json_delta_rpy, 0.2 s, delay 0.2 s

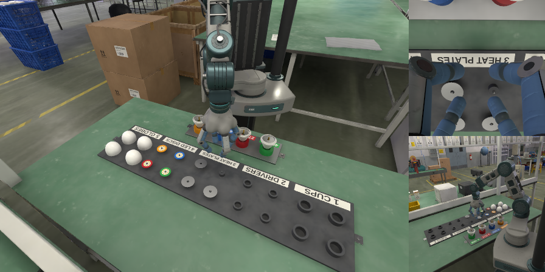R 423 -195 83, 0 1 -100, 97 23 0, 52, tips 0 -36 158, 35 0 158, 0 36 158, -36 0 158. Base. Camera 926 -264 575, -75 3 -66, 7 100 -3

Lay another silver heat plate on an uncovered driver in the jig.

{"arm": {"position": {"x": 3.0, "y": -17.6, "z": -15.0}, "grip": 0.32}}
